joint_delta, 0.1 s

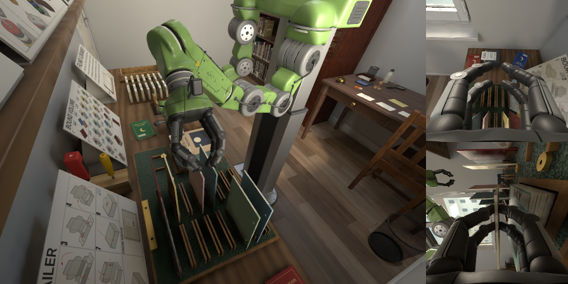R joints 5 -7 52 30 125 -116 114, 491 18 108, -1 100 -4, 0 -4 -100, 0, tips 19 -7 145, 18 7 145, -18 7 146, -18 -7 146. L joints 11 26 70 38 71 142 -97, 556 482 416, 0 77 -64, 100 0 0, 13, tips 18 15 147, 18 -14 147, -18 -15 146, -18 15 147. Torso joints 723. Base. Camera 655 717 695, -33 -67 -66, -91 40 5

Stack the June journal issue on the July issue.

R495484518518443521506500t500523487i500468479m500467479r500534477 L500499501500500500500501t500500500i500500500m500500501r500500500 B500500500
